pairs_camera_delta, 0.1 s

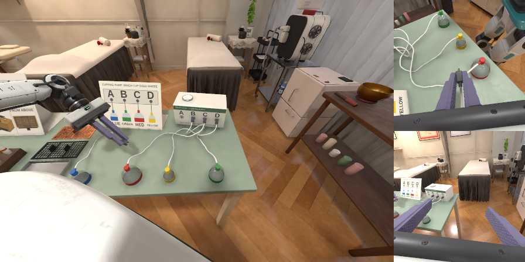R 456 91 92, -29 -45 84, 95 0 33, 128. L -289 36 510, 64 70 32, -37 65 -66, 15. Base. Head 26 45. Camera 1284, 0 -71 -70

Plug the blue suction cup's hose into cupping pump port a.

R: position x=+0 y=+0 z=+0 | L: position x=+29 y=-17 z=+11 rotation rx=+0.0 ry=-11.7 rz=-11.6 grip=-15 | base forward=+0 left=+0 turn_left=+0.0 | head pan=-0.1 tilt=+0.0
